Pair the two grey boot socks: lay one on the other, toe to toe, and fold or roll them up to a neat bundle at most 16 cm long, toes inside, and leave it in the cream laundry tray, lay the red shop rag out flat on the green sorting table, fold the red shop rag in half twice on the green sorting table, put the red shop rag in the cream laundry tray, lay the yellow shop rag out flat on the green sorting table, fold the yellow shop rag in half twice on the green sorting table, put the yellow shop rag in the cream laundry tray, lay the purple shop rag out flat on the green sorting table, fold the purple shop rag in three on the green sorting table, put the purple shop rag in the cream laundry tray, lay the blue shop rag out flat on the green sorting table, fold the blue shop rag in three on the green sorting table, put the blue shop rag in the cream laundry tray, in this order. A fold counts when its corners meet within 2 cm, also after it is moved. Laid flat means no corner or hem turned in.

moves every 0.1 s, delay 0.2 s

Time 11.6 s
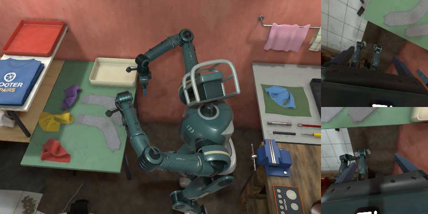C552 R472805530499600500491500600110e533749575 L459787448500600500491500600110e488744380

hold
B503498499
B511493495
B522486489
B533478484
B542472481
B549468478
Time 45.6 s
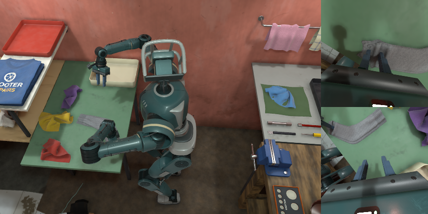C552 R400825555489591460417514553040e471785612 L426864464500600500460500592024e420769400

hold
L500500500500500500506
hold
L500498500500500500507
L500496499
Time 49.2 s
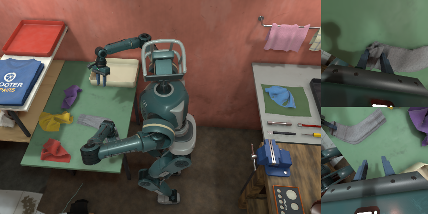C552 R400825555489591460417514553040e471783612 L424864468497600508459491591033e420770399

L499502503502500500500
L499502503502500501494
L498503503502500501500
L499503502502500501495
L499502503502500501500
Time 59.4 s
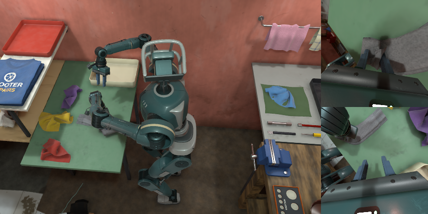C552 R400825555489591460417514553040e471784612 L411860494522585452465553577033e421782456

L494479511511500505500e496476485
L495477509513500506507
L499481502514500506500
L502487494515500506506
L505490486515500507500
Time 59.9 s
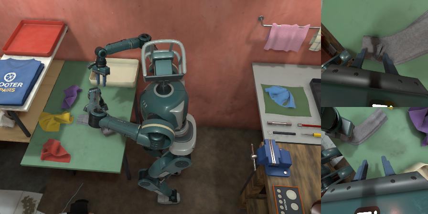C552 R400825555489591459417514553040e471784612 L409852499515593466461538584052e419773450

L508492480515500507507
L512494473515500507500
L513496471514500506500e504485447
L509498481508500503500
L504500493
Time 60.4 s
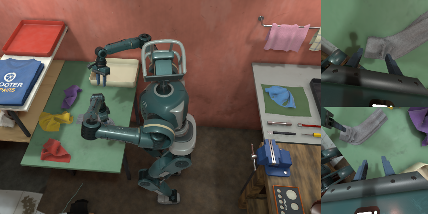C552 R400825555489591459417514553040e471784612 L413847490503600493459508591065e417763425

L501501500500500499500
hold
hold
L504513495496500499497
L507526491493500497495
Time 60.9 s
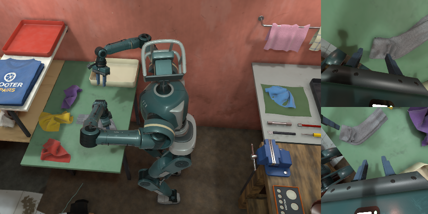C552 R400825555489591459417514553040e471784612 L415846485500600501458500591065e418761416

L507528492491500496500
L504523495492500496500
L501517501495500498500
L498514504
L496508508
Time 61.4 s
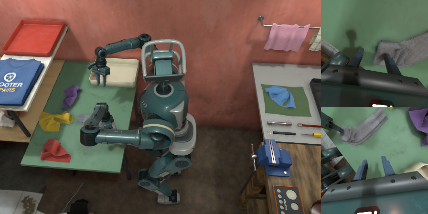C552 R400825555489591460417514553040e471784612 L418856483505599489459512590060e416767422

L495504512
L494501516e500503515
L493501518e501501519
L492501518500500500500e501503518
L493500516
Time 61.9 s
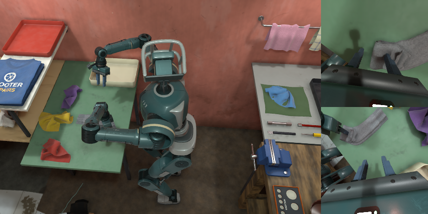C552 R400825555489591460417514553040e471784612 L416861487506599488459514590060e415770428

L495498511502500501500
L498496504505500502500
L501492495508500504500
L504489488511500505492
L507495485514500506500
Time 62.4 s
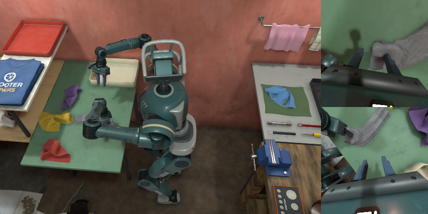C552 R400825555489591459417514553040e471784612 L413860494504599491459510590060e416771433

L509504485513500506500
L507506491508500504500
L502502497
hold
hold
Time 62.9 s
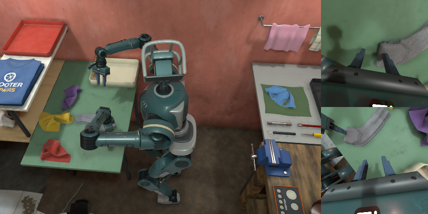C552 R400825554489591459417514553040e471784612 L416859488495599511459488590052e417767416

hold
hold
L497500512
L494501522500499499497
L494502519
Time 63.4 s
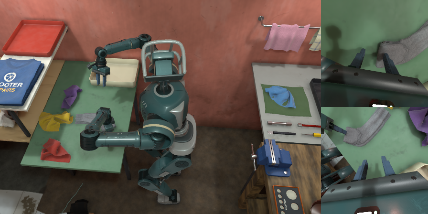C552 R400825555489591460417514553040e471784612 L416859488495599511459488590052e417767416

L497504510500499500500
L499508504
L500512502e499504505
L499512500
L500509500500500500497
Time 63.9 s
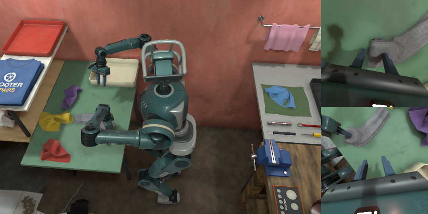C552 R400825555489591460417514553040e471784612 L414861495495599510457488590049e416770423

L500505500501500500500
L499502501501500501494
L499502501
L499502501501500500495
L499502502501500500500
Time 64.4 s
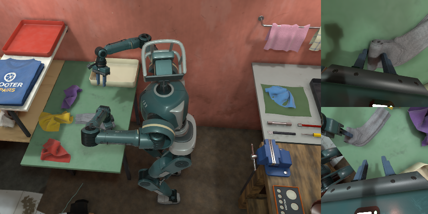C552 R400825555489591460417514553040e471784612 L413864496494599512457487589042e415772424

L499503501501500500495
L499502502501500501500
L499502501501500501495
L499502502502500501500
L499503501502500501495
